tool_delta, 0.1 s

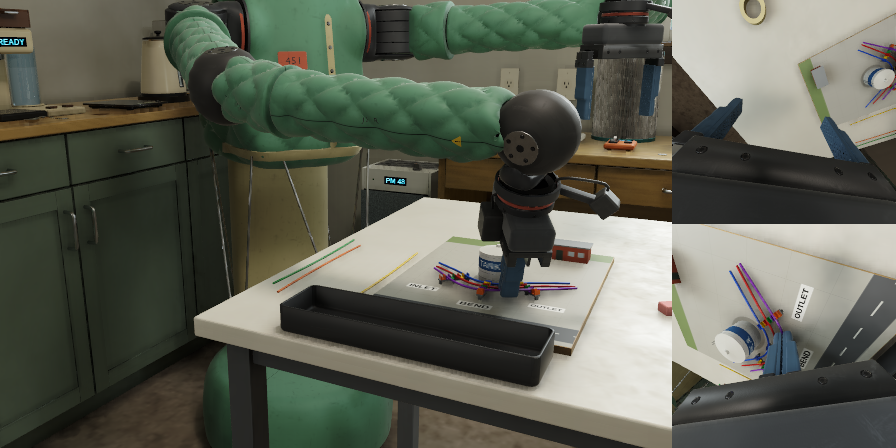R 208 278 759, 1 93 36, -2 36 -93, 0. L 414 88 987, 0 100 0, -93 0 -37, 110. Camera 1048, 0 25 97, 100 1 0

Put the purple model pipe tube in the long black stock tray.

R499494482499501501499 L500500500500500500500
